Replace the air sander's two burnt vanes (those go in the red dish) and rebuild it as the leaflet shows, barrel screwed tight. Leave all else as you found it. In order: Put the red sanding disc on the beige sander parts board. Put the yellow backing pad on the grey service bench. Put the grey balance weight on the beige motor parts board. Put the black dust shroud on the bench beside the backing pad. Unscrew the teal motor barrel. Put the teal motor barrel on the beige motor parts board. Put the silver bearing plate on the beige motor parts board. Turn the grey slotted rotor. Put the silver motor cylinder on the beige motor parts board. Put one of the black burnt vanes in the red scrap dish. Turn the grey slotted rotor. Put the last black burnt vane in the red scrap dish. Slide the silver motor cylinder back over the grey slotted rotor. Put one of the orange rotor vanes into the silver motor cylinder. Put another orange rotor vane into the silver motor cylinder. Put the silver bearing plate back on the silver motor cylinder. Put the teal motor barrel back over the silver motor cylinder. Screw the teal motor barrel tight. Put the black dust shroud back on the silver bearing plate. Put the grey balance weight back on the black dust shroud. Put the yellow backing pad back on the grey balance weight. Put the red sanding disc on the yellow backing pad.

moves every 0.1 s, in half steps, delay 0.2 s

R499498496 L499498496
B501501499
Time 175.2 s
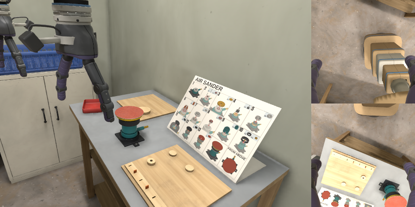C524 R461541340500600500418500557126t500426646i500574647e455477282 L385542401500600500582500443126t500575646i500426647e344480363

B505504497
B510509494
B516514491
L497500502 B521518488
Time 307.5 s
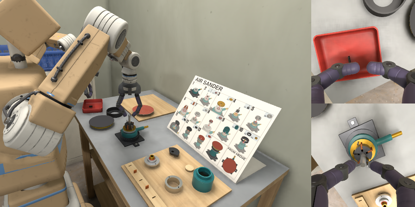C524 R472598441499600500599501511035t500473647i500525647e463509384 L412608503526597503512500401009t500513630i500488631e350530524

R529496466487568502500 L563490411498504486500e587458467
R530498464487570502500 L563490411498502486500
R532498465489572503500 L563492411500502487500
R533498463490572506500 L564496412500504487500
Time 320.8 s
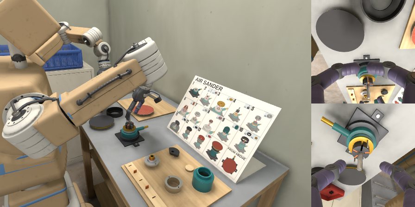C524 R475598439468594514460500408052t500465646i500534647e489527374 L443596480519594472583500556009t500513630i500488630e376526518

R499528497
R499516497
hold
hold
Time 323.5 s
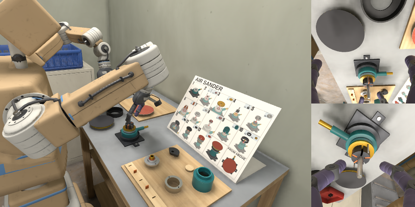C524 R476599439468594514460500408054t500464646i500535647e490528374 L443596480519594472583500556126t500575646i500426647e376526518

R522466458498484495500
R535476433497476492500
R545486418497470489500
R549492411497466489500
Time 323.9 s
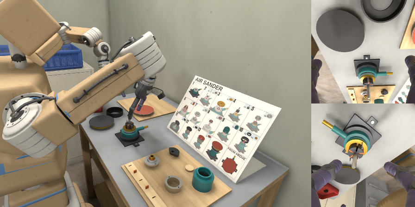C524 R480592431471595510471501404067t500458646i500541647e488521369 L443596480519594472583500555126t500575646i500426647e376526518

R550496409497466489500
R549502411498468487500
R546506411498468487500e497480453
R547510410498468487500
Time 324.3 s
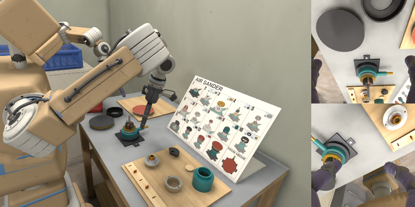C524 R492592412477597502495501400067t500458646i500542647e489516358 L443596480519594472583500555126t500575646i500426647e376526518

R549514411499468488500 L498498499
R547520414501468489500
R547526414502466488500
R544532417502468488500
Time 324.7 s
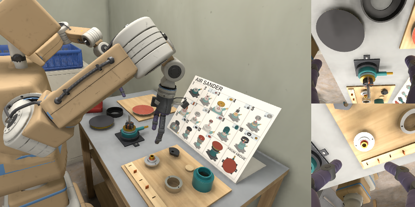C524 R503595394486599498519501402067t500458646i500542647e489515345 L443596480519594472583500555126t500575646i500426647e376526518

R541540422502468488500
R538552427502468488500e518536444
R530564443504470488500e523548451
R520568461505472491500e525556461
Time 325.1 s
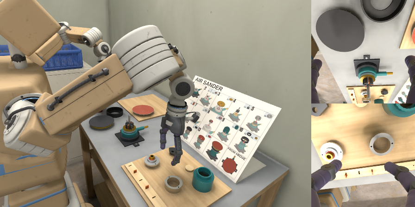C524 R513605377495600498543501410067t500458646i500542647e492519331 L443596480519594472583500556126t500575646i500426647e376526518

R508554480504482493500e519544481
R501538494500492496500
R496518498499496497500
hold
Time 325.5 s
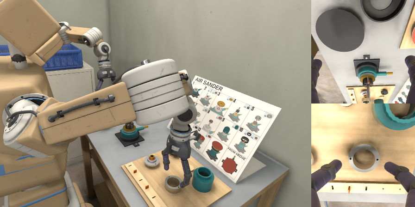C524 R516617371499600500555500416067t500458646i500542647e496528325 L443596480519594472583500556126t500575646i500426647e376526518

hold
R497496501
R497498501
R498508499
R500518500e511520501
